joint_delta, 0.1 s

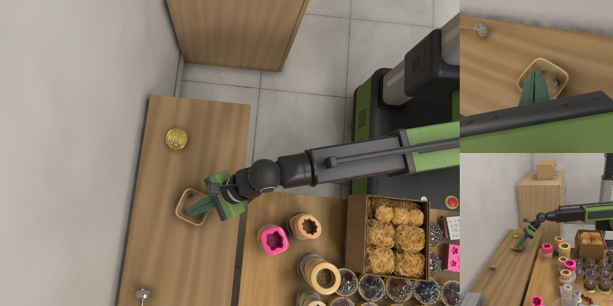R joints 75 169 14 -47 -20, 323 -821 52, 35 -61 -71, -87 -50 0, 0. Torso joints 233. Camera 314 -737 964, -17 -1 -99, -11 99 1

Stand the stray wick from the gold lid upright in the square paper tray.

R500500500499500520
